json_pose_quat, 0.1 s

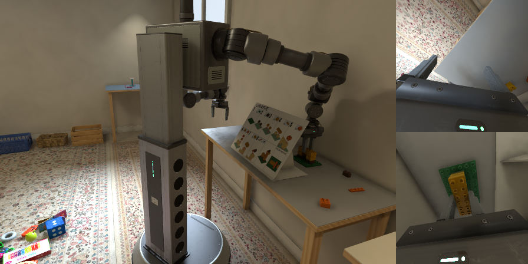R 450 -470 68, 0 0 -100, -86 51 0, 30. L 589 194 89, 0 0 -100, 0 -100 0, 110. Base. Camera -809 -823 551, 71 62 -32, 66 -75 1
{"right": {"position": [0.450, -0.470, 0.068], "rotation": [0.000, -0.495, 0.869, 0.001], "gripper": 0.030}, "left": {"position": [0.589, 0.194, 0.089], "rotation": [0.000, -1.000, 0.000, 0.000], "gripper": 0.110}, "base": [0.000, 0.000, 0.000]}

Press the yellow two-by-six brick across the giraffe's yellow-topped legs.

{"right": {"position": [0.450, -0.470, 0.061], "gripper": 0.000}, "left": {"position": [0.589, 0.194, 0.088]}}
